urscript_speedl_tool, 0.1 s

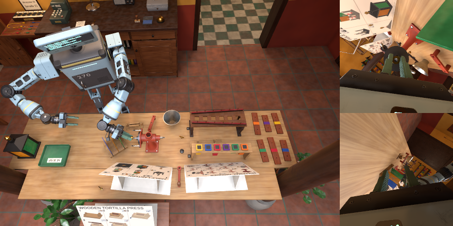R -802 1333 747, 90 41 10, 22 -65 72, 44. L -344 1276 570, 84 47 -28, 2 49 87, 19. Base. Camera 1454, -4 86 51, 100 5 0

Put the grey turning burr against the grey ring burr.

speedl(in_tool([0.000, 0.000, 0.000, 0.00, 0.00, 0.00]), a=5) # right
rq_move(154) # right
speedl(in_tool([0.000, 0.000, 0.000, 0.00, 0.00, 0.00]), a=5) # left
rq_move(254) # left
set_base([0.000, 0.000, 0.00])
